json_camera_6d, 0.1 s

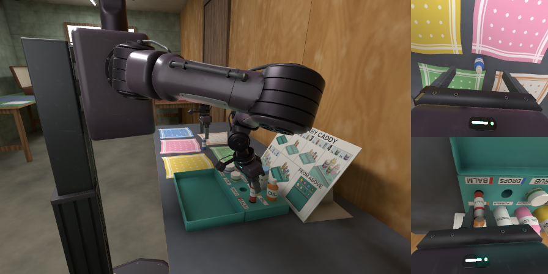R 174 176 726, 35 83 43, -37 -30 88, 22. L -8 -17 1280, -1 95 32, -26 -31 91, 110. Base. Camera 493, 1 -95 -32
{"right": {"position": [0.174, 0.176, 0.726], "rotation": [-0.862, 0.464, -0.204, -0.368, -0.296, 0.882], "gripper": 0.022}, "left": {"position": [-0.008, -0.017, 1.280], "rotation": [-0.965, 0.070, -0.252, -0.262, -0.307, 0.915], "gripper": 0.110}, "base": [0.000, 0.000, 0.000]}

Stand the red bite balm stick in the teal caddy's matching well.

{"right": {"position": [0.174, 0.179, 0.728], "rotation": [-0.862, 0.464, -0.204, -0.368, -0.295, 0.882], "gripper": 0.020}, "left": {"position": [-0.008, -0.017, 1.280], "rotation": [-0.965, 0.071, -0.252, -0.262, -0.308, 0.915], "gripper": 0.110}, "base": [0.000, 0.000, 0.000]}
